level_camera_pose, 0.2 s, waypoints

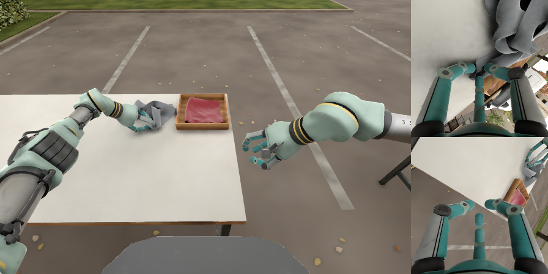R 136 426 363, -49 81 32, -7 -41 91, 24, tips 0 -20 146, 17 10 146, -18 10 147. L -245 552 634, 53 74 41, -24 -33 91, 21, tips 0 19 146, 15 -9 146, -17 -10 146. Base. Head 0 45. Camera 1397, 0 71 70, 100 0 0
R534607341451581532493459591024t500500500i500500500m500500500 L439638409553574541476467591021t500500500i500500500m500500500 B500500500 E500500

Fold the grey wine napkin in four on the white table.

R534607341450581532493459591024 L439639409553574541476467591001t500491496i489507494m512507494 B500501500
